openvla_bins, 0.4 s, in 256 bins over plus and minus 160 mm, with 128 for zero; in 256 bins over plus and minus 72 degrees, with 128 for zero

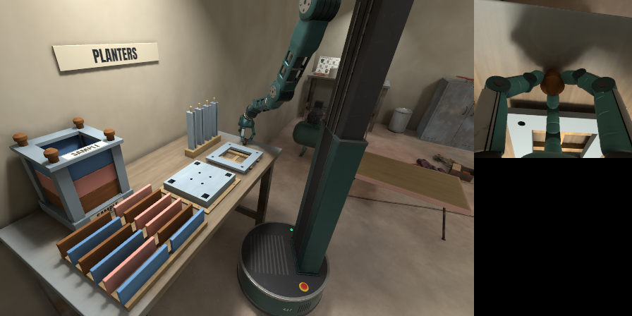R 50 -114 1407, -6 87 50, 60 43 -68, 27, tips 0 -23 152, 19 11 152, -19 11 152. Base. Camera 1398, 6 -86 -50

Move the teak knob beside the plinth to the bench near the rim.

128 129 129 128 128 128 25 128 116 133 143 138 137 113 136 136 128 128 128
